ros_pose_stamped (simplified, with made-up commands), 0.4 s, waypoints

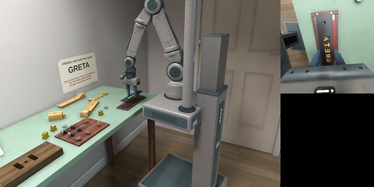R 345 99 60, 0 -1 -100, 99 13 0, 40. Base. Camera -496 1050 545, 59 -73 -35, -79 -62 -4
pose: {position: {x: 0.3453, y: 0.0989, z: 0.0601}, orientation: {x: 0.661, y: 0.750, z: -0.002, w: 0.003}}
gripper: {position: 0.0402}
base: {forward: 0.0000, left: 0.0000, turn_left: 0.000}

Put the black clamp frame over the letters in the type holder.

pose: {position: {x: 0.3462, y: 0.0995, z: 0.0561}, orientation: {x: 0.662, y: 0.750, z: -0.002, w: 0.003}}
gripper: {position: 0.0302}
base: {forward: 0.0002, left: 0.0000, turn_left: 0.000}
